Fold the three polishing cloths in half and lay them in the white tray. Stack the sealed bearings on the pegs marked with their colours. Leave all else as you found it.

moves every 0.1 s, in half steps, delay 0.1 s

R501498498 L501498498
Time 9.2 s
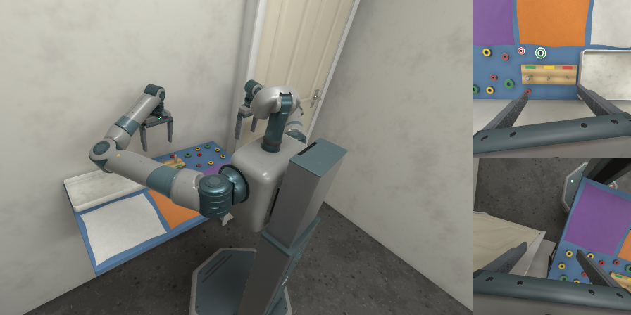C535 R534664544500600500434500425128e602634576 L425670500500600500434500425128e403635425

E509499
E533497
E566493
L500498496 E601490
E626487
E639486
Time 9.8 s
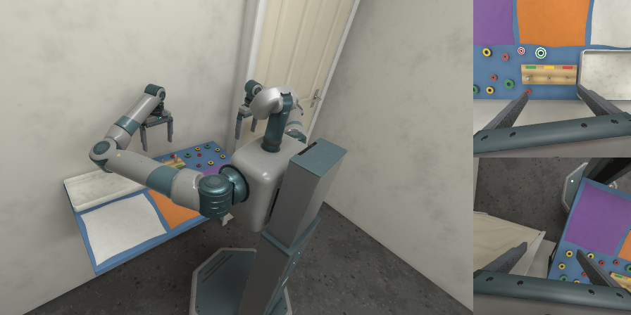C535 R534664544500600500434500425128e603634576 L425669500500600500434500425128e403635425

E636486
E618488
E587491
hold
hold
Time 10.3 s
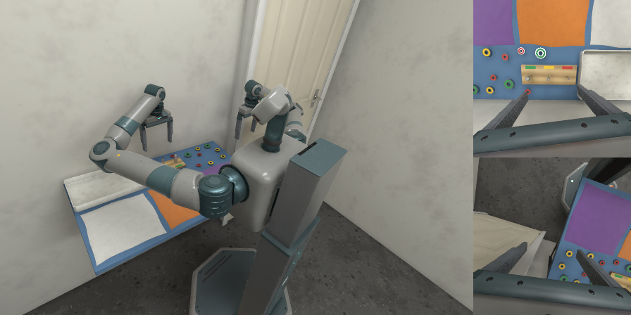C535 R534664544500600500434500425128e603634576 L425669500500600500434500425128e403635425

hold
hold
hold
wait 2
B497501498
B487503490
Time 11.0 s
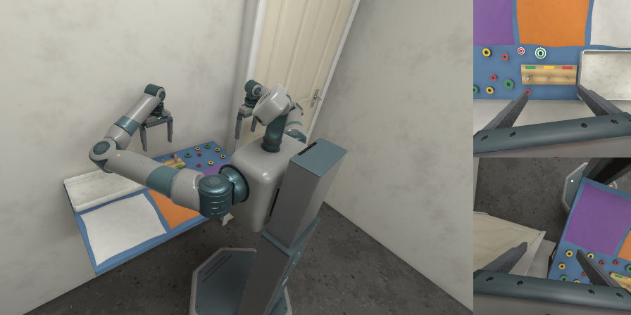C535 R534664544500600500434500425128e603634576 L425669500500600500434500425128e403635425

B472508478
B458512467
B450515460
B449515460
B455513465
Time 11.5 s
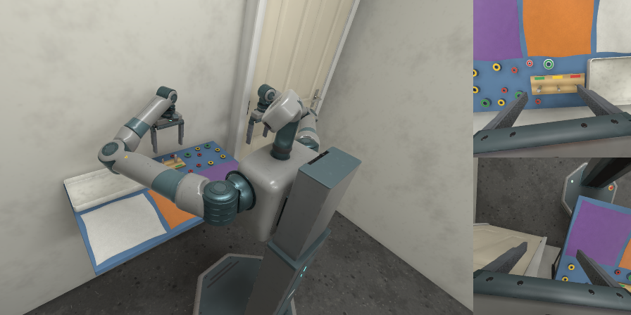C535 R554663531500600500428500431128e625633558 L441669497500600500428500431128e413635424

B468509475
B485504487
hold
hold
hold
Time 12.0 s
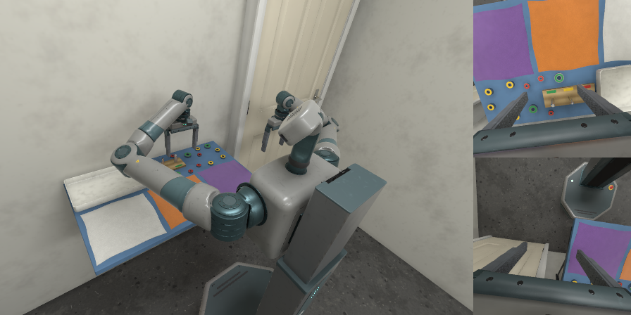C535 R570664520500600500423500437128e642634540 L455670494500600500423500436128e422636423

hold
hold
hold
hold
hold
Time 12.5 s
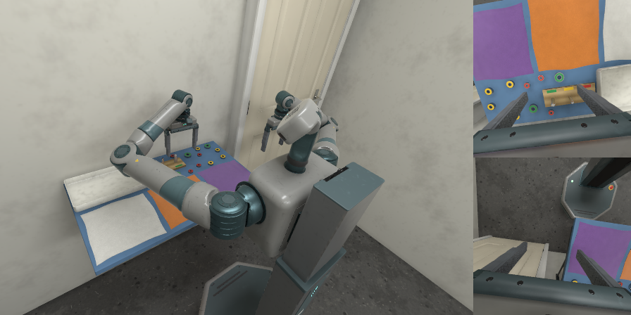C535 R570663519500600500423500437128e643634540 L455669493500600500423500437128e422635423

R498498496
hold
hold
hold
R496502495500506500500 L507502495500506500500
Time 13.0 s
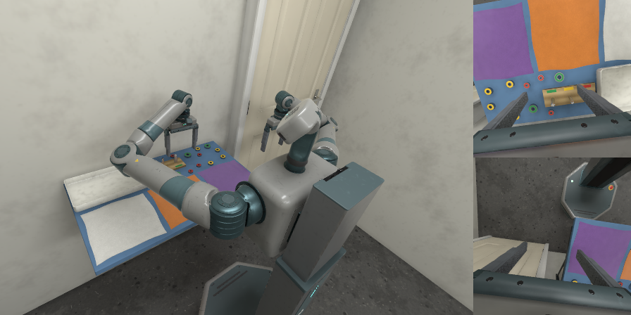C535 R570664519500600500423500437128e642634540 L455669494500600500423500437128e422635423

R491506495500514500493e496496502 L514504492500514500493e496488495
R485512491500522500500e494486502 L523510488500522500500e496482495
R481514491500530500492e494478502 L529512486500530500487e491470489
R475520487500536500500e493476503 L538516482500536500500e492472492
R472522485500542500494e487476505 L542516482500542500494e492468492
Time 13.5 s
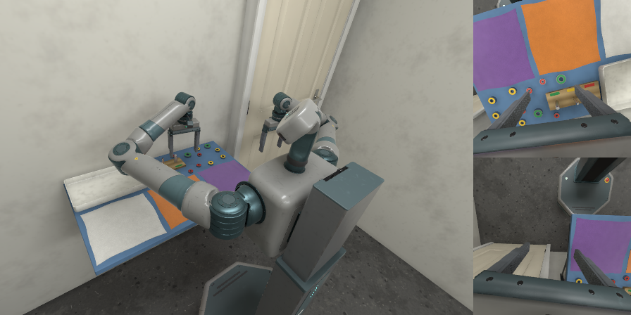C535 R567666518500600500415500448116e642632541 L459671492500600500415499448115e421633422

R470526486500544500500 L546518481502544499500
R470526486501546502494e481480506 L548520480501546497494e497456493
R468526485501546502500e477486507 L548522480499548498500e497448493
R468524485501548502493 L547520478499548498494e502448499
R470526484500548500500 L549520477500548500500e504478505
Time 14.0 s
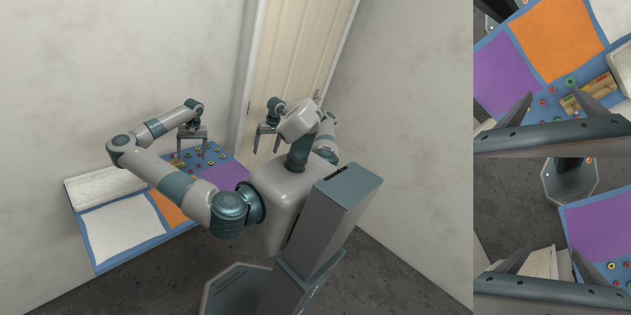C535 R561672516500600500402500479096e639627542 L469676489499600500402499479097e420624421

R470526484500548500494 L548520480500546500494e507506512
R468528485500546500500 L548520480500546500500e509518516
R468526485501546502494 L548522480499546498494e509520516
R468526485501546502500 L548520480499548498500
R470526484501548502494 L548522480499548498494
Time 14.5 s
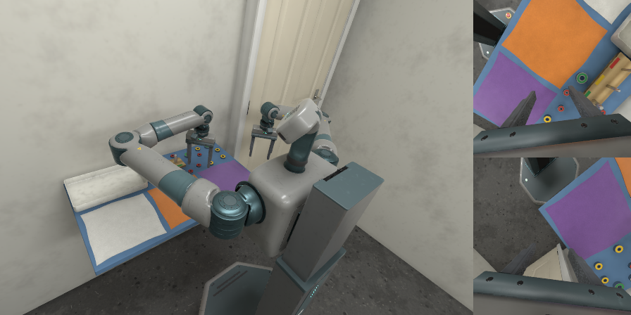C535 R554678513500600500401500514085e631629544 L479681485500600500401500513085e421623423

R470526484500548500500 L550522479500548500500
R470526484500548500494 L547522478500548500494
R469526487500546500500 L547520478500548500500
R469526487500546500494 L547520478500546500494
R470526486500546500500 L548520480500546500500
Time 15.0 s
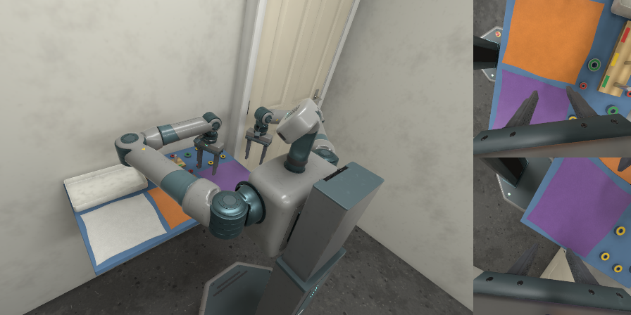C535 R548684511500600500412500547066e624632546 L489686481499600500412500547067e424626427

R470526484500546500496 L548520480500546500495
R472524485501542502500 L544518482499542498500
R475520487501536502497 L539516484499536498500
R481516491503530501500 L531512485501530497500
R484512492500522500500e481504501 L523510488502524499500
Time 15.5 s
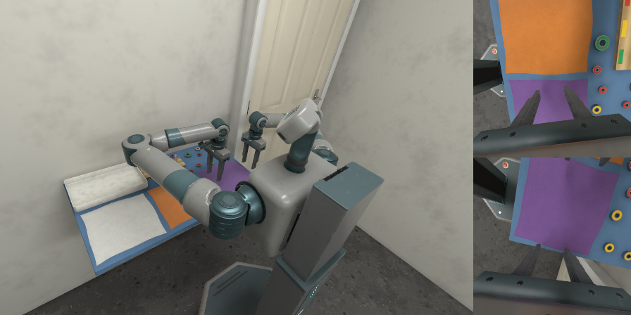C535 R542689508500600500431500572060e617635547 L498690477500600500431500572062e428630432

R490506496500514500500 L514506492
L507502495500506500503
hold
R500498496 L501498497500500500495
hold
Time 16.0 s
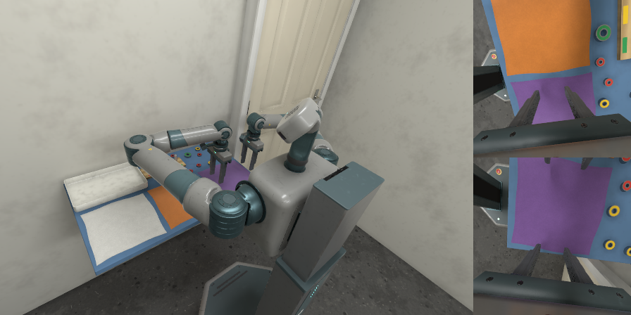C535 R540691508500600500437500578060e614635547 L501691476500600500437500578065e429631433

hold
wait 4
R500496496 L498496496
hold
hold
hold
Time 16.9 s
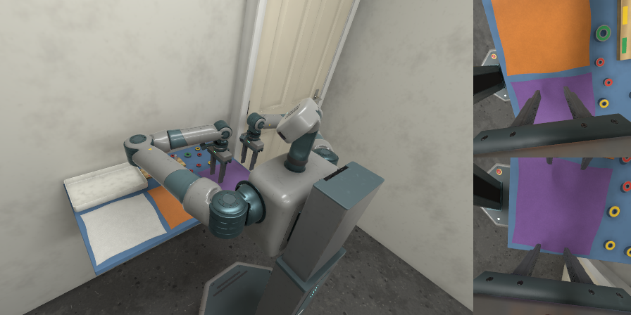C535 R540691508500600500437500577060e614635547 L501691476500600500437500578060e429631433

R499516498 L501516497
R499534498 L499534498
R499546498 L499548498
R499544498 L497546499
R499538498 L499538498
R501530497 L498530496
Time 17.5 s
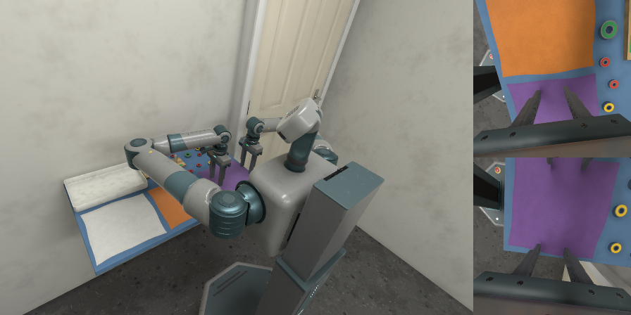C535 R540697508500600500437500577060e615639546 L501697476500600500437500578060e429635433

R501524497 L500524496
R501518497 L501518497
R499512498 L501512497
R499510498 L499510498
hold
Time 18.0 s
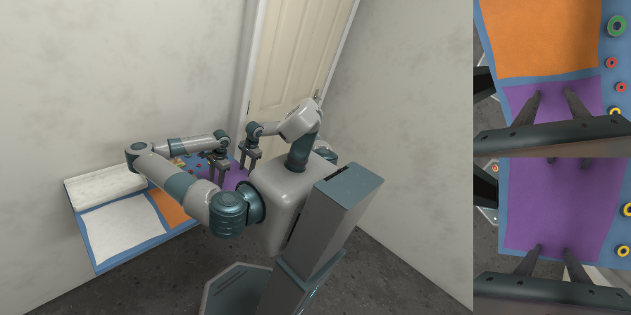C535 R540702508500600500437500577060e615642546 L501702476500600500437500578060e429638432

hold
hold
R499510498500500500493 L499510498500500500493
hold
hold
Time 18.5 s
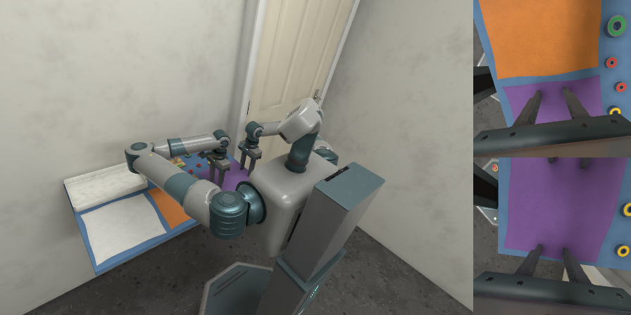C535 R540702508500600500437500577055e615642546 L501702476500600500437500578055e429638432

hold
R499510498500500500492 L499510498500500500492
hold
hold
hold
R499510498500500500492 L499510498500500500492
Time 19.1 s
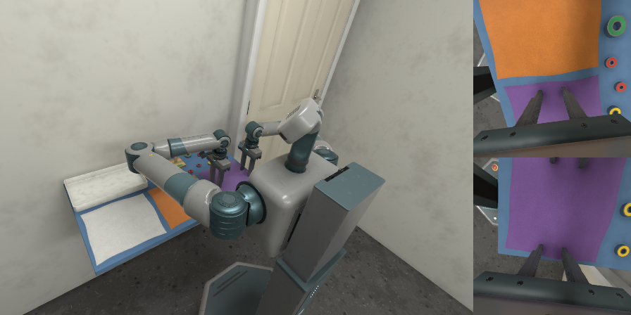C535 R540702508500600500437500577049e615642546 L501702476499600500437500578049e429638432

hold
hold
hold
R499510498498500501492 L499510498499500498492
hold
hold
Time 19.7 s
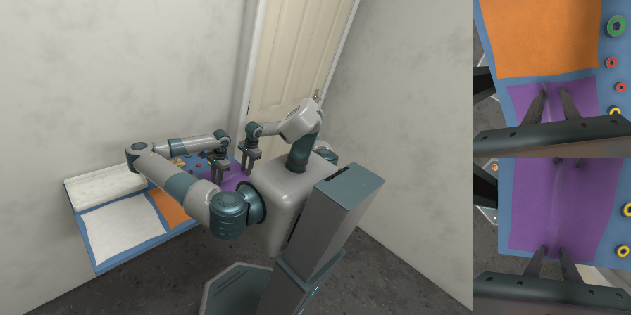C535 R540702508500600500437500577037e615642546 L501702476499600500437500578037e429638432

R501510497500500500500 L501510497
hold
hold
R499510498500500500492 L501510497500500500492
hold
hold
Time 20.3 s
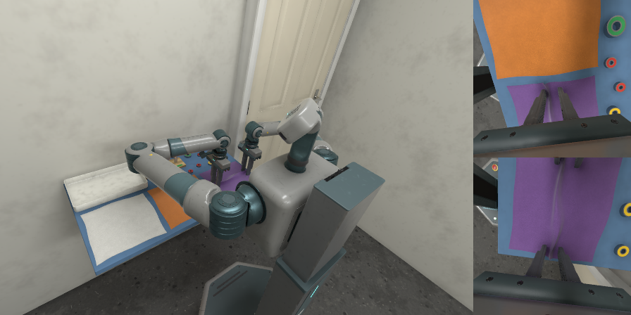C535 R540702508500600500437500577030e615642546 L501702476499600500437500577030e429638432

hold
R499510498500500500490 L501510497499500498491
R499510498500500500490 L501510497499500498490
R501510497500500500492 L501510497499500498492
hold
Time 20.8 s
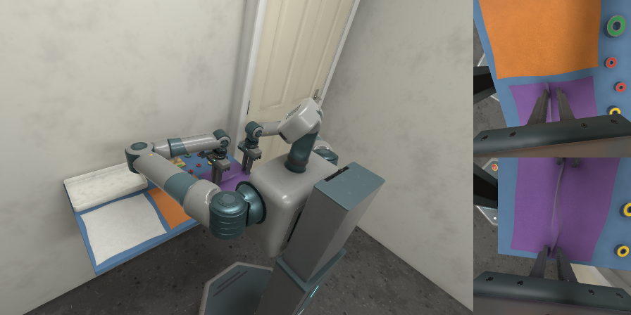C535 R540702508500600500437500577016e615642546 L501702476500600500437500578017e429638432

R501510497498500501492 L501510497500500500491
hold
L499510498500500500495
R499510498500500500500 L499510498500500500495
hold
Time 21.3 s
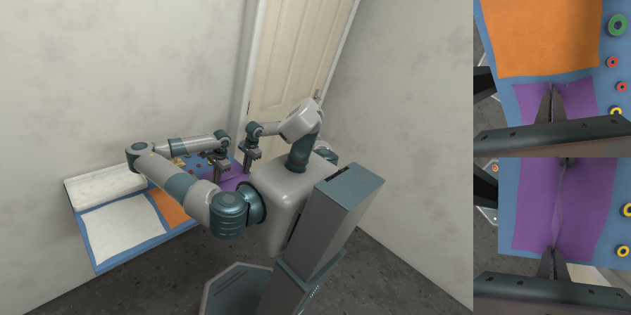C535 R540702508500600500437500577007e615642546 L501702476500600500437500578004e429638433

hold
hold
L496510500502500499490
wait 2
L496510502500500500500
hold
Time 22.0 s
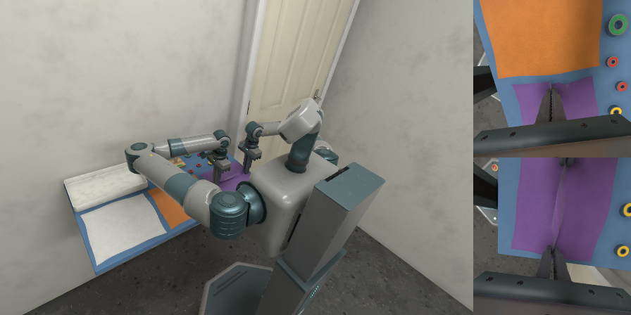C535 R540702508500600500437500577007e615642546 L501702476500600500437500578002e429639432

hold
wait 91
R501504497 L496504500
R501498497 L496498500
R501486497 L496486500
R501474497500500500495 L497474499
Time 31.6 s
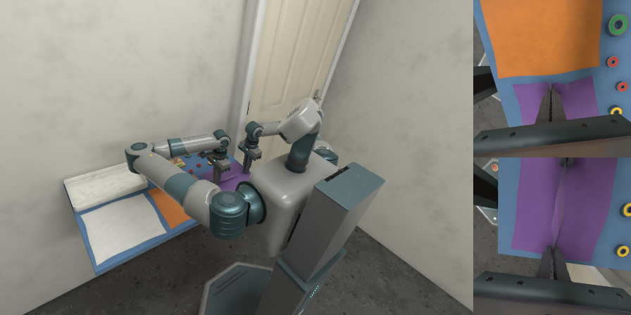C535 R540702508500600500437500577007e615642546 L501702476500600500437501578002e429639432

R500458496 L499460498
R500450496 L501452497
R499446498503500503500 L501448497503500503500
R497446499507500506500e494464502 L499446498507500506500
R496442502510500509500e499460503 L498442501510500509500e503452507
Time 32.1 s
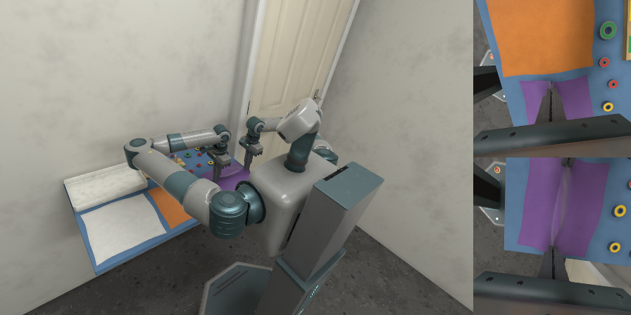C535 R540694508500600500437499577002e614638547 L501694476500600501437499578002e429633433

R496438502513500510500 L496440502511500511500e502446504
R494434507513500510500 L493436505514500512500
R492434508514500512500 L492434508514500512500
R489432511514500512500 L489430509514500512500
R488430512515500511500 L489428511513500510500
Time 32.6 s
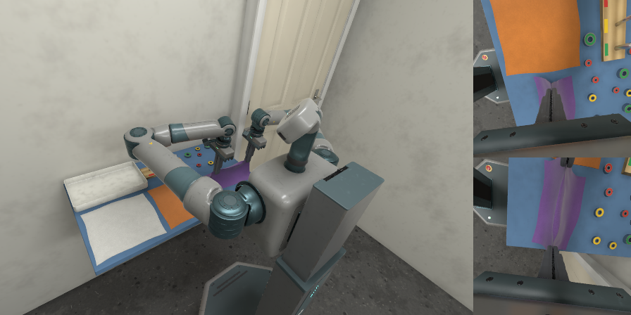C535 R539681509492599509437488577002e615629547 L500682477492599509437488577002e430622434

R488430512515500509500 L489430511513500510500
R489434511512500508500 L489434511513500510500e505434491
R489444509509500507500e501460497 L489446509510500509500e506432489
R492456508507500506500e505462496 L492456508508500508500e503436486
R495472504 L494472502e502462490
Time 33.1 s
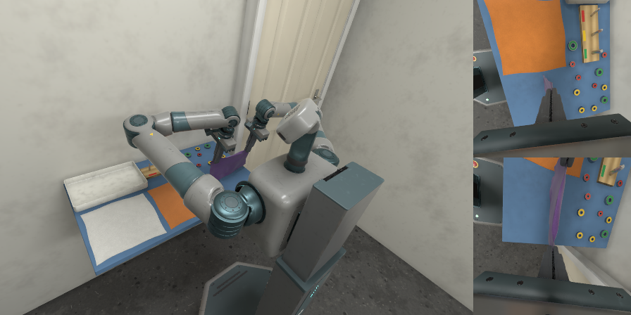C535 R537667512485597518438477575002e614621547 L498668480485597518439477575002e431608433

R498486501503500503500 Le500482494
hold
R499498498
hold
hold
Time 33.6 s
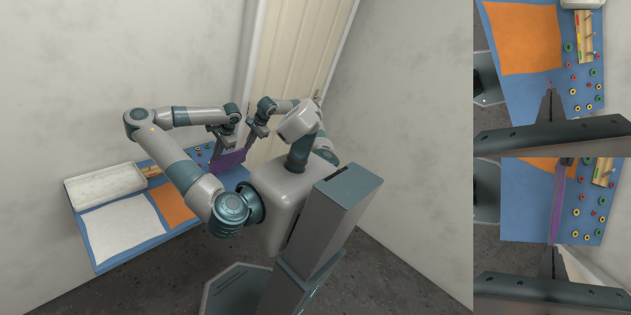C535 R536664513483597520439474575002e615617546 L497664481484597519439474575002e432603432

hold
hold
hold
B500502500
L499498498502500499500 B500509500
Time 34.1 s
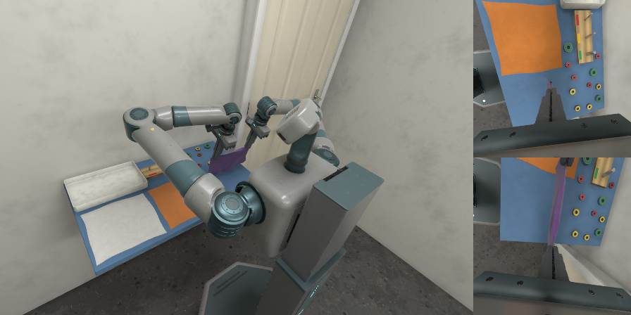C535 R536664513483597520439474575002e615617546 L497664481483597519439474575002e432603432

B500520500
B500532499
B500543499
B500553499
B500561499
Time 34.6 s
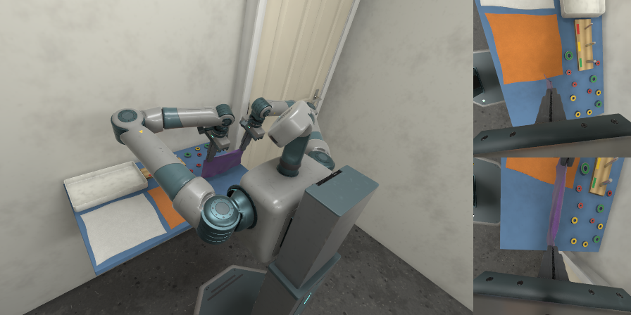C535 R527664505483597520439474575002e605617539 L488664474484597520439474575002e422603424

L501500497 B499566499
B499568499
B500569499
B500567499
B500563499
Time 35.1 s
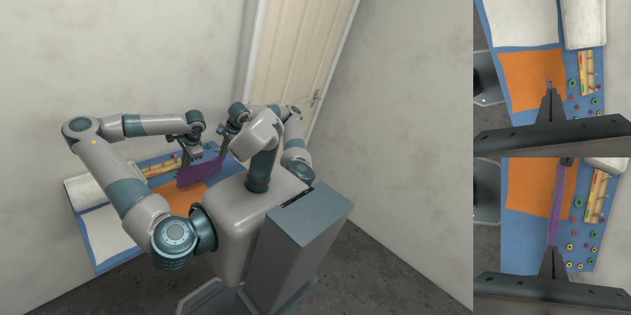C535 R502664484484597520439474575002e580617517 L462664452484597520439474575002e397603403

B500557500
B500549500
B500538500
B500527499
B500515499
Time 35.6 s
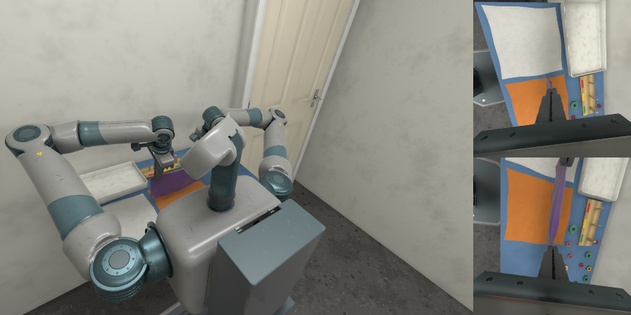C535 R480664466484597520439474575002e559617500 L440664435484597521439474575002e375603386

hold
hold
hold
hold
hold
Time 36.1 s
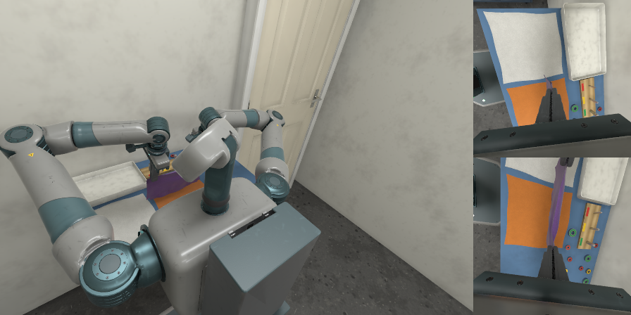C535 R478664465484597520440474575002e557617497 L439664433484597520440474575002e373603384

hold
hold
hold
R488496488 L488496488
R472494475 L472494475
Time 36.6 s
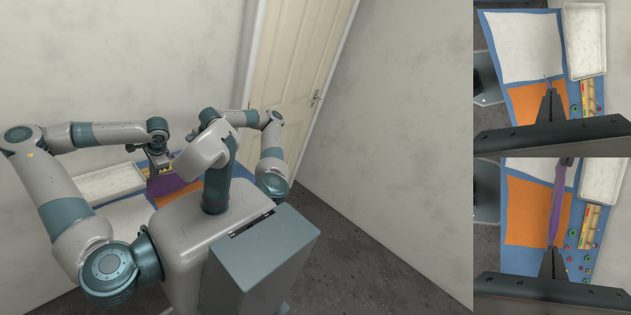C535 R478664464484597520440474575002e557617497 L438664433484597520440474575002e372603384

R454492463503500501500 L454492463503500501500
R442490455e422470501 L442492455
R431488451503500503500e415454495 L432490453
R426488449e406452488 L426488449502500504500
R416488446503500503500 L415488447
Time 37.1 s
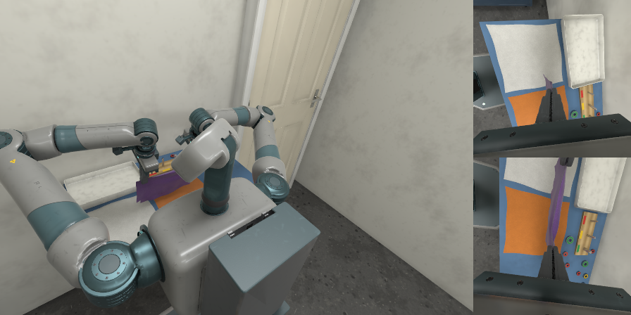C535 R469663458483596521440473575002e543612497 L429663426484596521440473575002e365604374

R407488446503500503500 L407488446503500503500
R398486450 L400488449503500503500
R395486453504500505500 L395488453503498503500
R397488461 L397488461504498505500
R401488471505498507500 L399488471
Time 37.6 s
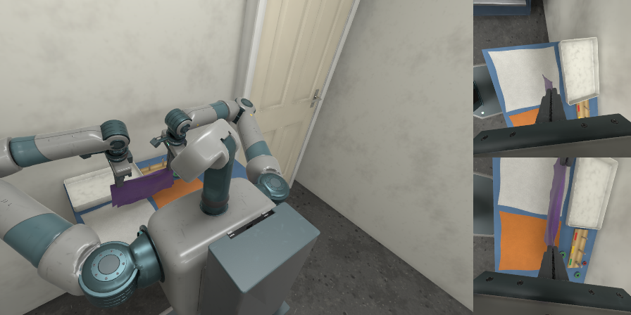C535 R449661447482596523440471575002e518606493 L409661416482596523440470575002e353606352

R406490483 L405490482504500505500
R410490493504498505500 L410492493504500505500
R416492503504500505500e446496475 L416492503504500505500
R420494512505500507500e456496479 L423492513504500505500
R430494523505500507500 L430494523504500505500
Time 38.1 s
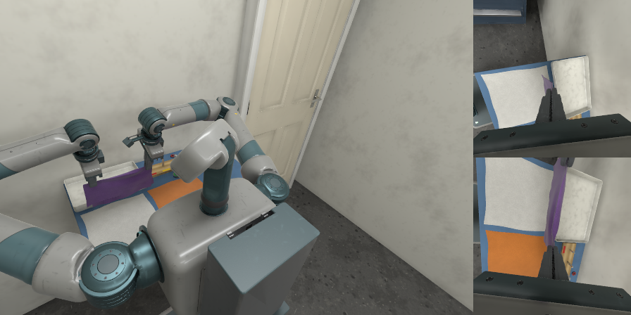C535 R428659444480595526440467573002e501605486 L389659412480595526441467574002e347611333

R437496536505500507500 L436496534505500507500
R442498547507500506500 L440498547507500506500
R443498559508500508500 L442498557508500508500e500508511
R441500571510500509500 L440498569510500509500e502508521
R440500578510500509500 L440498578510500509500e504506529
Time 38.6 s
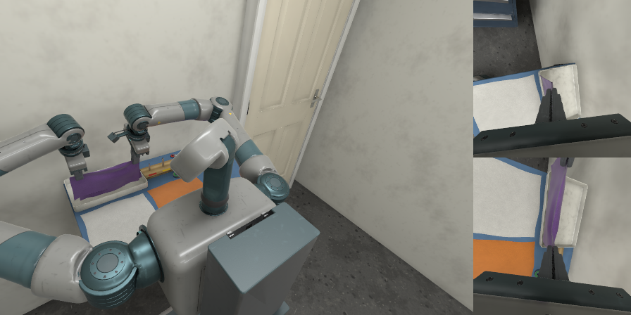C535 R414658451477593529442463572002e496605484 L374659420477593529442463573002e346614330

R437500583510500509500 L437498583510500509500
R437500583510500509500 L438500585510500509500
R440502580508498509500 L440502580510500509500
R446504573508498508500 L446506573510500509500
R453510563508500508500 L453512563
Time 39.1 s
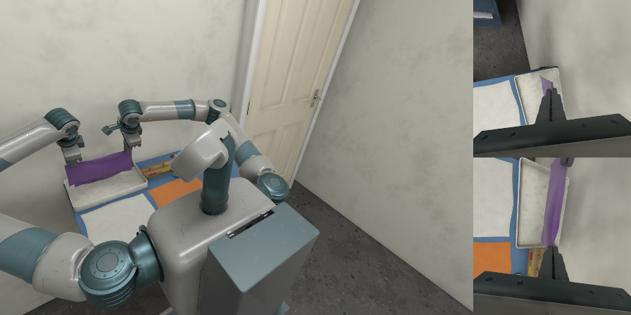C535 R400659469472589535444455570002e494608483 L360660437472590534444456570002e347615337

R458518555 L461518556507500506500
R464524548504500505500 L466522549
R470524541503500503500 L470522541504500505500
R475520534 L475520534503500503500
R480516526503500503500 L480516526
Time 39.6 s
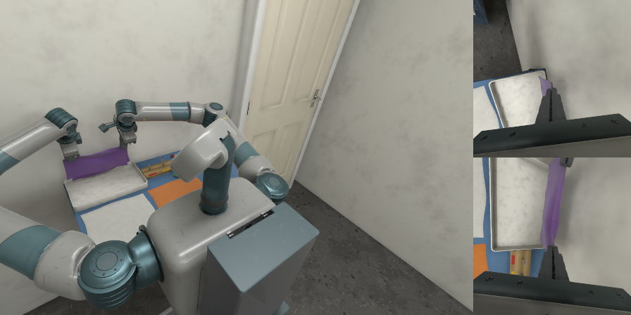C535 R390663481470587538445451568002e491611483 L351664449470588538445452568002e348619343

R489510515 L490510517
L497502508503500501500
hold
hold
hold
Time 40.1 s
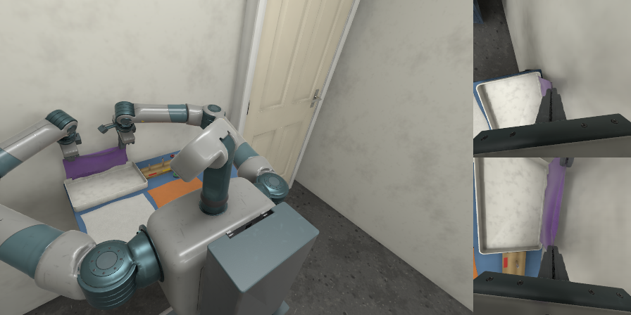C535 R388666484469587539446450567002e490613482 L348666453469587539446450568002e349621345

hold
hold
R503498501 L505498502
R505498502 L508496503
hold
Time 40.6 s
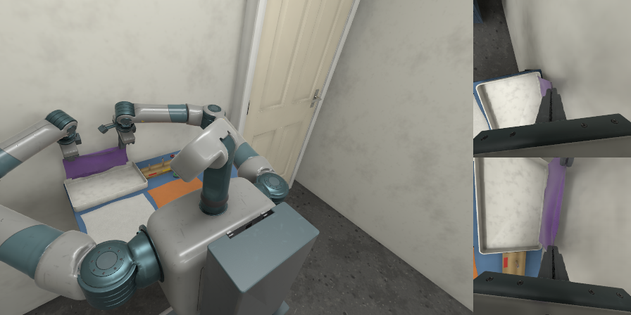C535 R388666484469587539446450567002e490613482 L348666453469587539446450568002e349621345

hold
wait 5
L502498499
R504504498 L502504499
R504510498 L503512497e500500500
R505520496 L504520494e499504498
